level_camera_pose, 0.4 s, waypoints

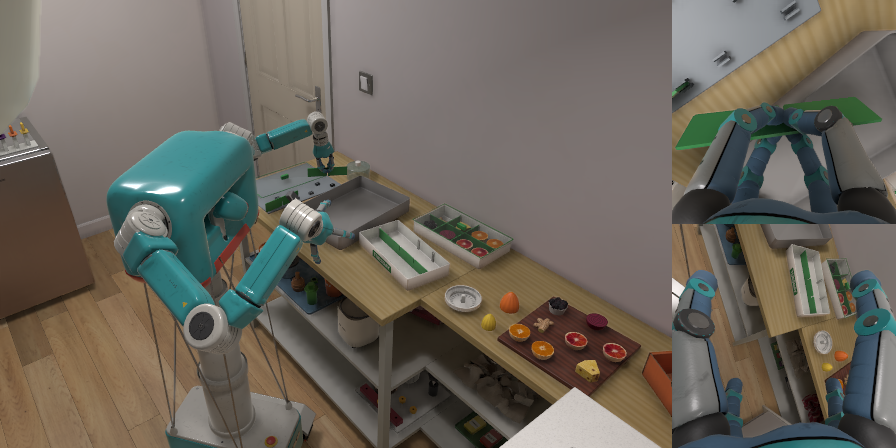R -54 762 1153, 18 64 75, 97 4 -26, 126, tips 0 -73 123, 72 0 123, 0 72 123, -72 0 123. L -66 1038 2024, 13 99 9, 63 -16 76, 1, tips 0 7 121, 7 0 122, 0 -7 122, -7 0 122. Base. Camera 1172, -2 54 84, 100 3 0
R486691538518564575597504474126t500500500i500500500m500500500r500500500 L484760756513599509563484576001t500500500i500500500m500500500r500500500 B500500500

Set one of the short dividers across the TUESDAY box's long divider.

L495758736509599506593489536000t500480485i469500473m500530474r531500473
